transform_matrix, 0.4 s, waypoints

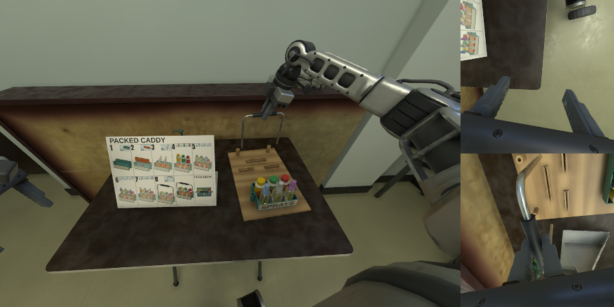R 575 -319 258, 26 23 -94, -96 16 -23, 14. L 370 300 241, 0 0 -100, -90 44 0, 75. Base. Head -19 41. Camera 119 -28 526, 71 -24 -66, -33 -95 0
right matrix: -0.096 -0.960 0.262 0.575 -0.960 0.159 0.230 -0.319 -0.263 -0.229 -0.937 0.258; gripper: 0.014
left matrix: -0.440 -0.898 -0.004 0.370 -0.898 0.440 0.000 0.300 0.002 0.004 -1.000 0.241; gripper: 0.075
base: 0.000 0.000 0.000
head: -0.332 0.721

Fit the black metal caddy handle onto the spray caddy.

right matrix: -0.107 -0.961 0.257 0.480 -0.958 0.168 0.231 -0.303 -0.266 -0.221 -0.938 0.271; gripper: 0.000
left matrix: -0.439 -0.898 -0.004 0.370 -0.898 0.439 0.001 0.301 0.001 0.004 -1.000 0.241
